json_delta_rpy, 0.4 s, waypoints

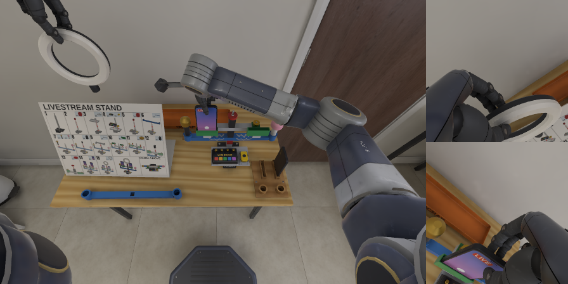R 567 23 343, 0 -11 -99, 100 0 0, 18, tips 15 28 124, 23 61 125, 6 62 125, -10 40 66, -21 39 59. L 577 363 578, 0 0 -100, -100 -1 0, 16, tips 16 -30 125, 24 -61 126, 7 -62 125, -10 -43 56, -22 -42 51. Base. Head 0 55. Camera 107 2 803, 57 0 -82, 0 -100 0

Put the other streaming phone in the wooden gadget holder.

{"right": {"position": {"x": 0.0, "y": 0.0, "z": -8.0}, "rotation": {"roll": -0.4, "pitch": -0.2, "yaw": 0.8}, "grip": 0.05, "thumb": {"thumb_x": -0.1, "thumb_y": 6.4, "thumb_z": 0.0}, "index": {"index_x": 0.5, "index_y": -8.7, "index_z": 0.5}, "middle": {"middle_x": 0.0, "middle_y": -6.9, "middle_z": 0.3}, "ring": {"ring_x": -0.1, "ring_y": 0.8, "ring_z": -1.1}, "little": {"little_x": 0.3, "little_y": 0.0, "little_z": 0.1}}, "left": {"position": {"x": -0.2, "y": -0.5, "z": 0.2}, "rotation": {"roll": 0.0, "pitch": 0.1, "yaw": -0.5}, "grip": 0.02, "thumb": {"thumb_x": 4.3, "thumb_y": -29.4, "thumb_z": -11.7}, "index": {"index_x": -3.0, "index_y": 16.7, "index_z": -5.9}, "middle": {"middle_x": -1.0, "middle_y": 11.9, "middle_z": -6.0}, "ring": {"ring_x": -0.1, "ring_y": 0.6, "ring_z": 0.2}, "little": {"little_x": 0.7, "little_y": 1.1, "little_z": 1.2}}, "base": {"forward": 0.2, "left": -0.1, "turn_left": 0.0}}
